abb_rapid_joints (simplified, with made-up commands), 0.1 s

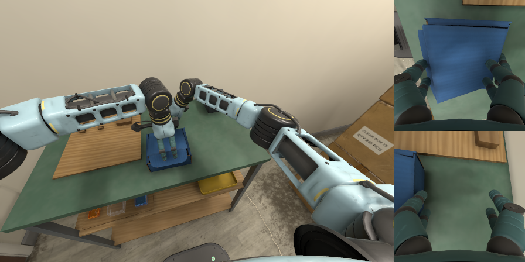R joints 76 15 -74 53 91 -60 29, 654 -9 62, 25 53 -81, 96 -4 26, 106, tips 19 -63 130, 19 59 131, -19 59 132, -19 -64 129. L joints 98 15 -98 88 92 -82 -107, 487 -1 98, 11 0 -99, 99 -1 11, 98, tips 19 53 131, 19 -61 129, -19 -62 129, -19 53 131. Torso joints 671. Base. Head -15 47. Camera 131 -21 521, 66 -18 -73, -26 -97 0
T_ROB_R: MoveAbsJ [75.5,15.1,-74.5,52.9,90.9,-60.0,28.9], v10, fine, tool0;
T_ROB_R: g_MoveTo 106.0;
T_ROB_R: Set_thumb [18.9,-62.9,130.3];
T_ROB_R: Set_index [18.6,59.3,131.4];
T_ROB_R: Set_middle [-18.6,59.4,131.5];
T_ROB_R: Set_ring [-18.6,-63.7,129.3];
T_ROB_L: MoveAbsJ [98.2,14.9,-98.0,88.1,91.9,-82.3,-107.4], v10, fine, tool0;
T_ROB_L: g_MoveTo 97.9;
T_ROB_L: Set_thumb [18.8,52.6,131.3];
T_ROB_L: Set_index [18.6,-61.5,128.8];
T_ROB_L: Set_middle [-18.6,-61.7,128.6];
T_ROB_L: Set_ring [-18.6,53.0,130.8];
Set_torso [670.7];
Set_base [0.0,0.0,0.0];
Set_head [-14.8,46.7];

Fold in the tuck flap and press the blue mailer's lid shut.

T_ROB_R: MoveAbsJ [75.6,15.2,-74.6,53.1,90.8,-59.9,29.1], v10, fine, tool0;
T_ROB_R: g_MoveTo 85.7;
T_ROB_R: Set_thumb [18.9,-53.4,133.1];
T_ROB_R: Set_index [18.6,48.0,133.5];
T_ROB_R: Set_middle [-18.6,48.1,133.6];
T_ROB_R: Set_ring [-18.6,-48.6,133.9];
T_ROB_L: MoveAbsJ [100.3,17.6,-98.2,97.4,88.7,-81.6,-100.9], v400, fine, tool0;
T_ROB_L: g_MoveTo 77.9;
T_ROB_L: Set_thumb [18.8,48.4,131.8];
T_ROB_L: Set_index [18.6,-45.0,132.4];
T_ROB_L: Set_middle [-18.6,-45.3,132.4];
T_ROB_L: Set_ring [-18.6,43.8,132.8];
Set_base [0.0,0.1,0.0];
